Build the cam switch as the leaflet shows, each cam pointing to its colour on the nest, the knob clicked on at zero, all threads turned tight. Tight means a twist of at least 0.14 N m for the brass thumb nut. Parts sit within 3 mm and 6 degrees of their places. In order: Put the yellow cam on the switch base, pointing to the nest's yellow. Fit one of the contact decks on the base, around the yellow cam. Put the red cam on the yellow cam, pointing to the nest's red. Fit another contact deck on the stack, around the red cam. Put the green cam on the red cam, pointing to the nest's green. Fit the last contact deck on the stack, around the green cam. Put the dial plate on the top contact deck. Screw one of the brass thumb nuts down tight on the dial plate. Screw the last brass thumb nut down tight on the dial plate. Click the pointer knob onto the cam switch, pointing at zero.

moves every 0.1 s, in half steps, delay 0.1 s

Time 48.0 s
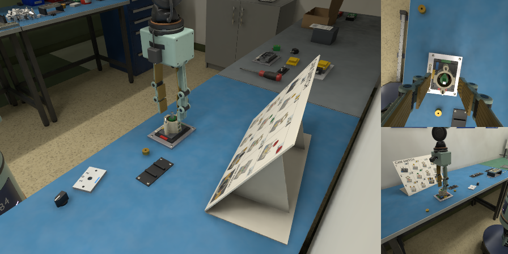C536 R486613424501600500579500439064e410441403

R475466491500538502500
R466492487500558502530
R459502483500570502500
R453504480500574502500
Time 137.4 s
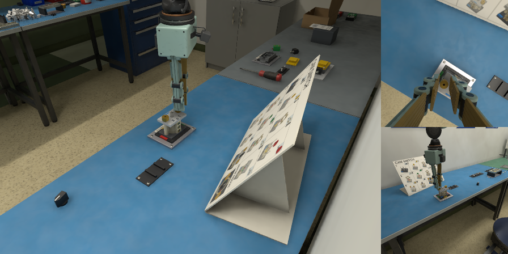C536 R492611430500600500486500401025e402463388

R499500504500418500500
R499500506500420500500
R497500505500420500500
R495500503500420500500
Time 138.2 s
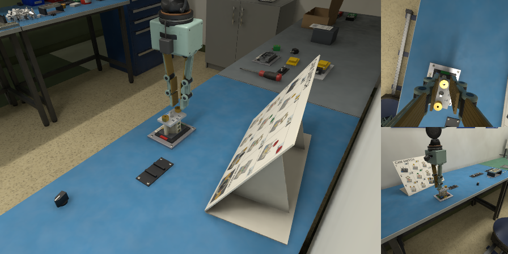C536 R491611432500600500590500456025e401463389

R496500501500418498500
R494500499500420500500
R494500499500420500500
R495500497500420500500
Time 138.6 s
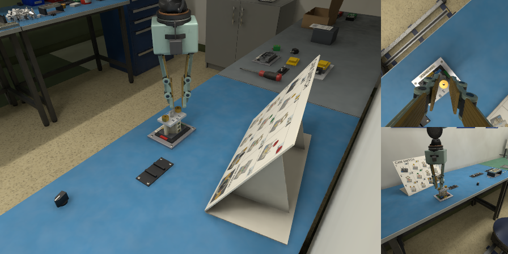C536 R490611432500600500599500516025e400463389

R495500497500420500500
R497502497498420500500
R497504497498424500500
R498510498500454500500
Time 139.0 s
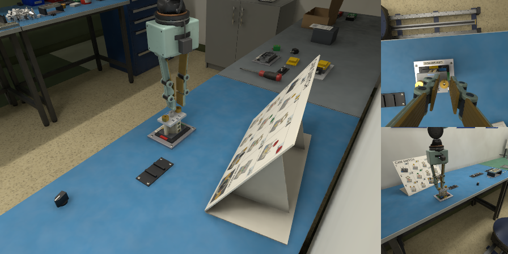C536 R489611432500600500570500571025e400462388

R500514498500486500491
R500510500
hold
hold
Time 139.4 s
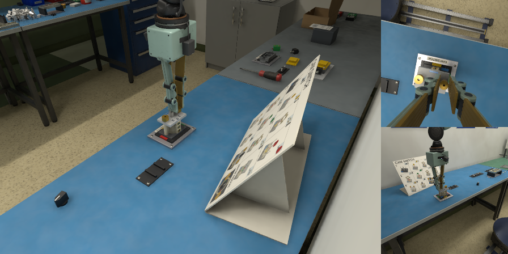C536 R489614431500600500554500584020e400463389

hold
R500500500500500500495
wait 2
R502502502500534500500
R503502505502570500500
R503502505502580500500
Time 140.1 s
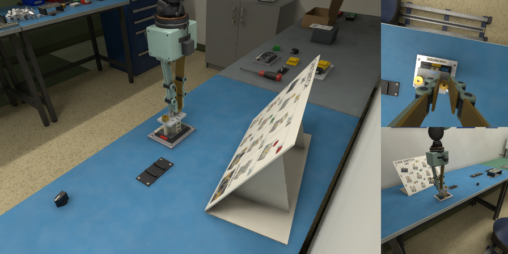C536 R489614431500600500563500578020e401463389

R505502503500580500500
R505502503500580500500
R506502501500580500500
R506502501502582498500
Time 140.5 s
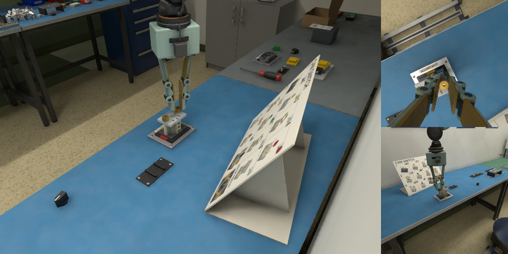C536 R490614432500600500596500526020e401464389

R506502499502582498500
R506502499500580500500
R506502499500580500500
R505502497500580500500
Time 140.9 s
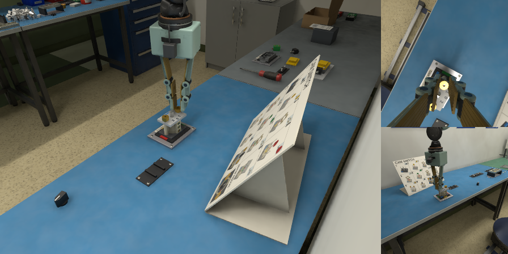C536 R491614432500600500593500464020e402464389

R505502497500580498500
R505502497500580500500
R505502495500580500500
R503502495500580500500
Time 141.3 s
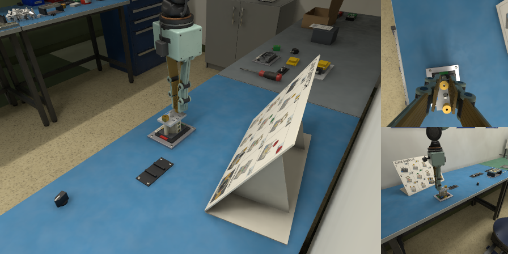C536 R492614431500600500555500417020e403464389

R503502495500580498500
R501502494500582500500
R501502494500580500500
R499502494498580500500
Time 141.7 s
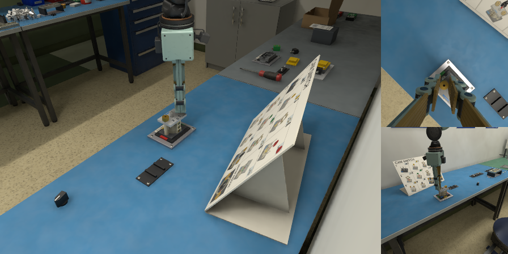C536 R492614430500600501496501400020e403464388

R499502496498580500500
R499502496500574500510
R499502496500546500504
hold
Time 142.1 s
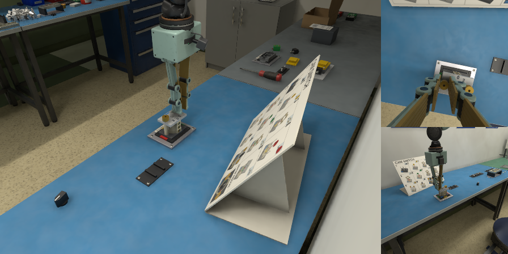C536 R492614429500600500440500420020e402464387

hold
hold
R500500502500500500500
R500498502500494500500
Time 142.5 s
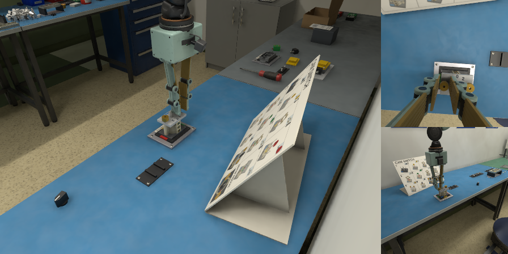C536 R492614429500600500435500424024e402464387

R502490502500466500500
R503482503500434500500
R503486505500420500500
R501494506500420500500
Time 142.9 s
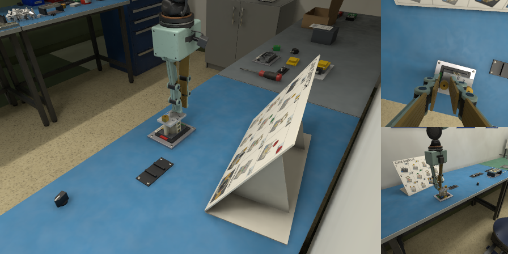C536 R492612429500600500456500410024e402463387

R501500506500420500500
R499500506500420500500
R499500506500418500500
R499500506498418500500
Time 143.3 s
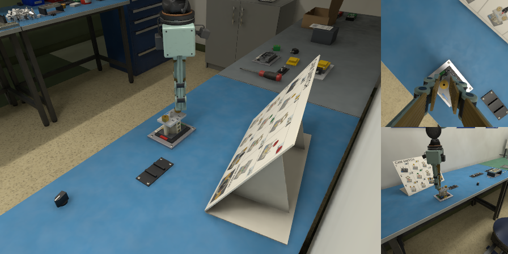C536 R492611431500600500517500401024e402463388

R497500503498420500500
R497500503500420500500
R495500503502420500500
R495500503500420500500
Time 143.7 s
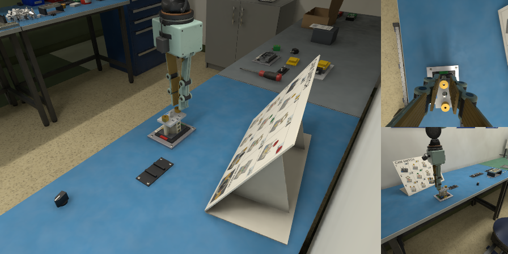C536 R492611432500600500572500431024e401463389

R496500501500420500500
R496500501500420500500
R496500501500420500500
R494500501500420500500
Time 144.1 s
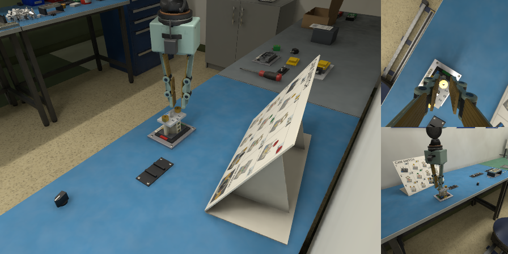C536 R491611432500600500599500485024e401463389

R494500499500420500500
R495500497500420500500
R495500497500420500500
R495502497500418500500
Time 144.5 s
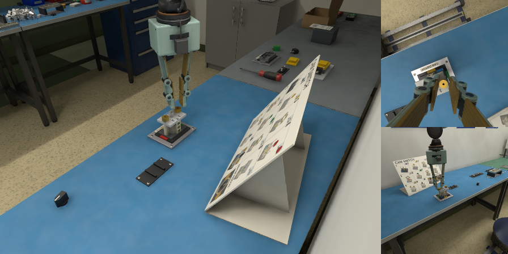C536 R489611432500600500589500546024e400462389

R497506497500424500500
R498510498500456500500
R500514498500486500492
hold
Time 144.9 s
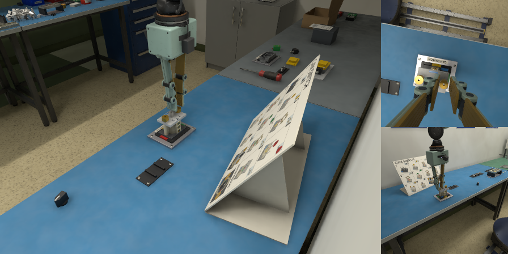C536 R488613431500600500555500584024e400462388

hold
R500500500
R500500500500506500500
R502500502500534500495
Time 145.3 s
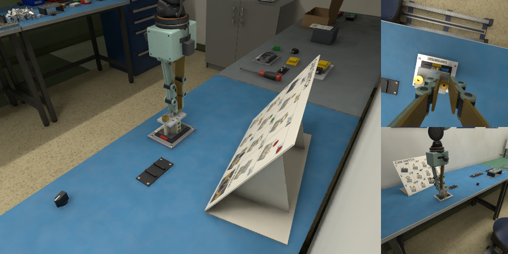C536 R489614431500600500554500584020e401463389

R503502505500566500500
R503502505500580500500
R505502503500580500500
R505502503502580500500
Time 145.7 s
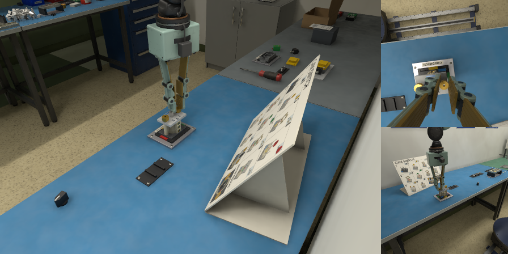C536 R489614432500600500584501555020e401463389

R506502501500580500500
R506502501500580498500
R506502499500582498500
R506502499500580500500
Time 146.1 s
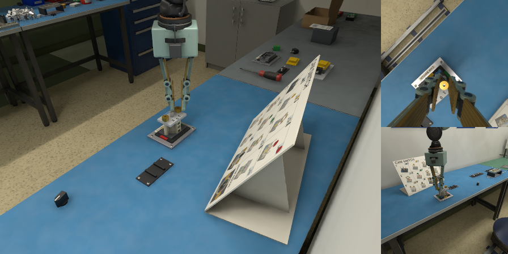C536 R490614432500600500600500495020e402464389

R507502497500580500500
R507502497500582498500
R505502497500580498500
R505502497500580498500
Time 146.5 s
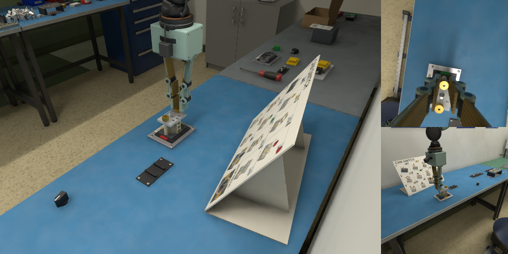C536 R491614432500600500578500437020e402464389

R505502495500580500500
R503502495500580500500
R503502495500580500500
R501502494500580498500
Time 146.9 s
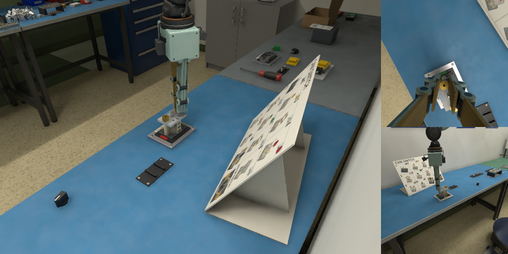C536 R492614431500600500527500404020e403464388

R501502494500580500500
R499502494500582500500
R499502494500582500500
R499502496498574500510
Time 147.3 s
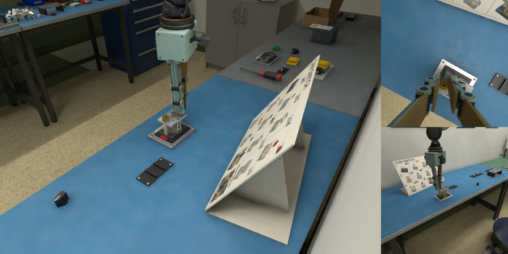C536 R492614430500600500465500406020e403464388

R498502498498546500504
hold
hold
hold
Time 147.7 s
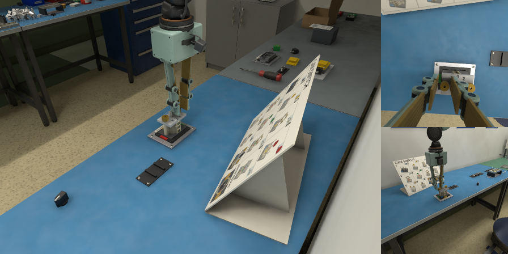C536 R492614429500600500434500425030e402464388

hold
hold
hold
R502490502500466500500
R503480503500430500500
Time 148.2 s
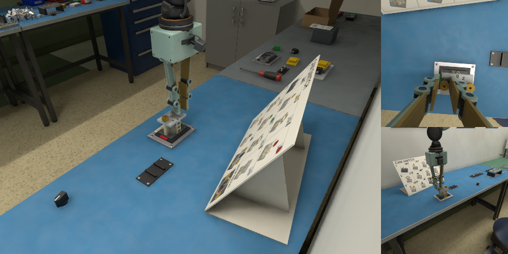C536 R492614429500600500437500422024e402464388

R501482504500418500500
R501494506500420500500
R501502506500420500500
R501500504500420500500
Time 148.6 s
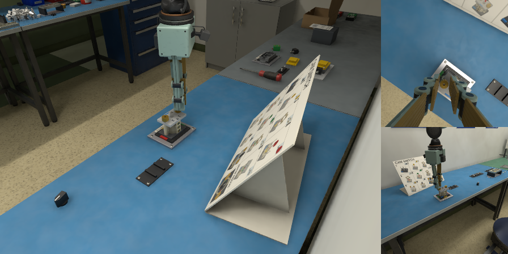C536 R492611430501600500494500400024e401463388

R501500506500420500500
R499500506500420500500
R497500505500420500500
R495500503500420500500
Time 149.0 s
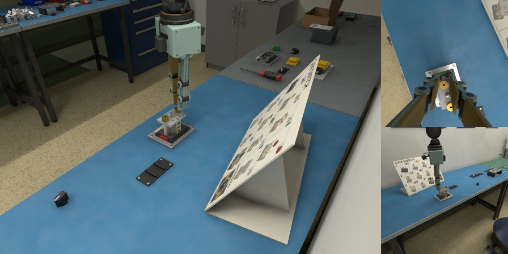C536 R492611431500600500553500415024e402463388

R495500503500418500500
R495500503500418500500
R496500501500420500500
R496500501498420500500
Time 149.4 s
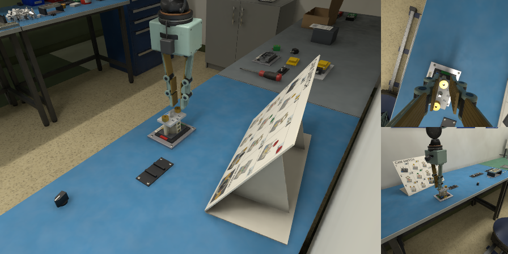C536 R491611432500600501593500463024e401463388

R496500501500420500500
R494500501500420500500
R495500497500420500500
R494500499500420500500
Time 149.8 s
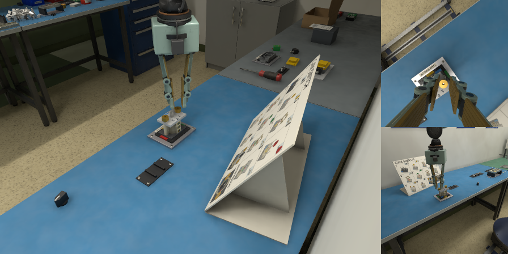C536 R490611432500600500597500524024e401463389

R495500497500420500500
R495502497500420500500
R497506495500424500500
R498510498500454500500
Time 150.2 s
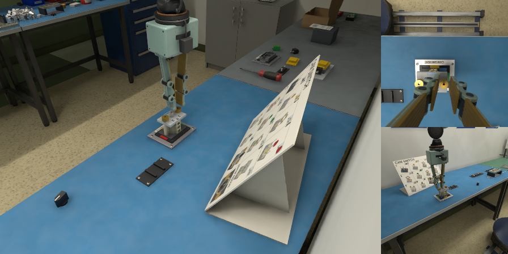C536 R489612432500600500565500576024e400462388

R500514500500486500492
R500510500
hold
hold
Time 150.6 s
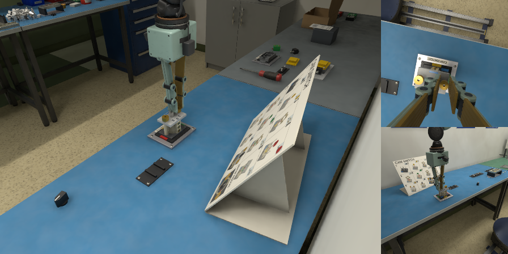C536 R488614431500600500554500584020e401463389

R500500500500506500500
R502502502500534500495
R503502503500564500500
R505502503500576500500
